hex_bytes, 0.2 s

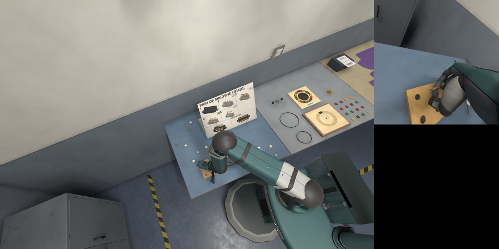R -45 1186 304, 0 100 0, -85 0 52, 0, tips 18 35 106, 19 55 108, 6 43 66. Base. Camera 1205, -12 87 49, 99 13 0

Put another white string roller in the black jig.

7F18026EB800800800FFF800800800800800800800800800800800800
